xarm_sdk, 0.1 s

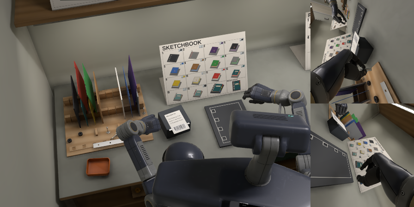R 668 8 97, 38 41 -83, 3 89 46, 9, tips 15 30 124, 15 64 126, 6 44 74, -10 40 66, -21 39 60. L 435 423 67, 50 29 -82, -50 87 0, 0, tips 15 -37 124, 17 -54 125, 6 -44 66, -10 -42 60, -21 -40 54. Base. Camera -486 124 1422, 61 18 -77, 23 -97 -4
right.set_servo_cartesian([668.1, 8.5, 96.5, 151.1, 19.0, 167.8])
right.set_gripper_position(81)
right.move_thumb(14.9, 29.6, 124.2)
right.move_index(15.2, 63.6, 125.5)
right.move_middle(6.4, 43.8, 74.1)
right.move_ring(-9.6, 40.0, 66.2)
right.move_little(-21.3, 39.3, 59.6)
left.set_servo_cartesian([435.4, 422.8, 67.3, 179.7, 35.0, -150.2])
left.set_gripper_position(0)
left.move_thumb(15.2, -37.1, 123.9)
left.move_index(16.8, -53.6, 125.2)
left.move_middle(6.3, -43.8, 66.4)
left.move_ring(-9.6, -41.6, 59.5)
left.move_little(-21.3, -40.4, 53.8)
base.move(0.0, 0.0, 0.0)

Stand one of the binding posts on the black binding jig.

right.set_servo_cartesian([668.0, 8.5, 96.6, 151.1, 19.0, 167.8])
right.move_thumb(14.9, 29.9, 124.2)
right.move_index(15.5, 63.7, 125.7)
right.move_middle(6.4, 43.7, 74.1)
right.move_ring(-9.6, 40.0, 65.8)
right.move_little(-21.1, 39.3, 59.7)
left.set_servo_cartesian([425.6, 412.2, 101.9, 179.8, 35.0, -149.8])
left.move_thumb(15.9, -40.7, 122.8)
left.move_index(17.5, -49.8, 124.0)
left.move_ring(-9.7, -41.9, 59.2)
left.move_little(-21.1, -40.5, 53.8)
base.move(-0.1, -0.2, 0.0)
